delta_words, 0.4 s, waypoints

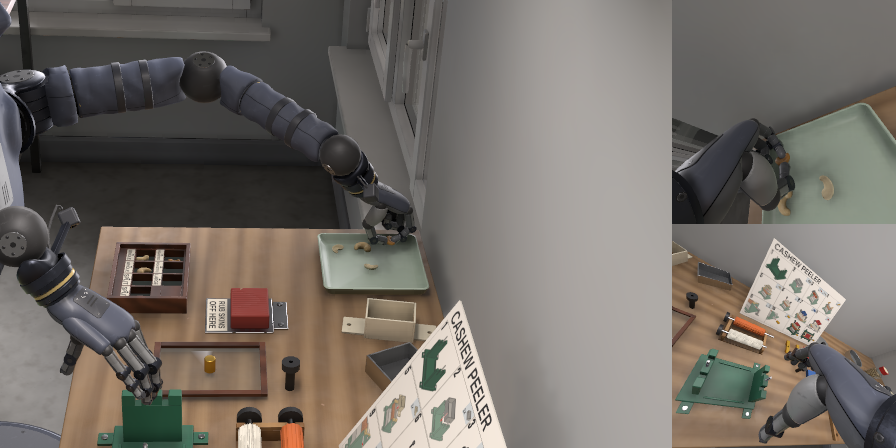R -233 907 1131, 0 100 0, 97 0 -23, 96, tips 15 -12 123, 21 106 124, 4 106 125, -13 107 122, -28 104 102. L 166 1095 1795, 0 100 0, -93 0 -36, 1, tips 18 -35 106, 19 -56 107, 7 -45 63, -10 -43 56, -22 -42 51. Base. Camera 1121, 3 51 86, 100 -6 0

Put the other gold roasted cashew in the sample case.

R left 1 tipaway 0 L left 93 up 33 near 26 tipaway 1 ccw 3 tipright 3 close 1t501496498i501505498m500500500r500500500l500500500 B500500500
